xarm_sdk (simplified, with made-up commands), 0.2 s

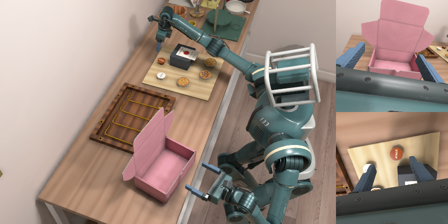R 545 -558 155, 16 -6 -98, -33 -94 0, 72. L 423 295 229, 80 -59 -7, -60 -80 -5, 110. Base. Camera 559 966 1436, -2 -63 -77, -100 3 0
right.set_servo_cartesian([544.7, -558.0, 155.1, -179.9, -10.0, -19.2])
right.set_gripper_position(556)
left.set_servo_cartesian([423.4, 294.7, 229.2, -146.0, -85.2, -70.5])
left.set_gripper_position(850)
base.move(0.0, 0.0, 0.0)

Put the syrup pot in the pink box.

right.set_servo_cartesian([544.7, -558.5, 150.0, -179.9, -10.0, -19.2])
left.set_servo_cartesian([423.4, 294.7, 229.2, -146.1, -85.2, -70.5])
base.move(0.1, -0.1, 0.0)
